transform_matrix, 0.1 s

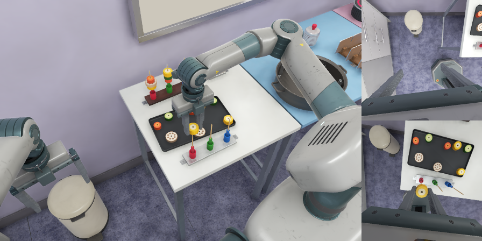R 513 -41 196, 0 0 -100, -14 -99 0, 40. L 496 415 295, 0 0 -100, 0 -100 0, 128. Base. Camera 20 338 1014, 52 -35 -78, -59 -81 -3
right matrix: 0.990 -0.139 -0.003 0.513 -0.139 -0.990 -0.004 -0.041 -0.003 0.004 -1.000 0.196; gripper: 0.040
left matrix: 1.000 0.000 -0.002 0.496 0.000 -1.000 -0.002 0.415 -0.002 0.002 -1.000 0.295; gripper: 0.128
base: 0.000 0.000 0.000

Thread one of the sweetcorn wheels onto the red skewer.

right matrix: 0.990 -0.138 -0.003 0.513 -0.138 -0.990 -0.004 -0.040 -0.002 0.005 -1.000 0.190; gripper: 0.030
left matrix: 1.000 0.000 -0.001 0.496 0.000 -1.000 -0.001 0.416 -0.001 0.001 -1.000 0.295
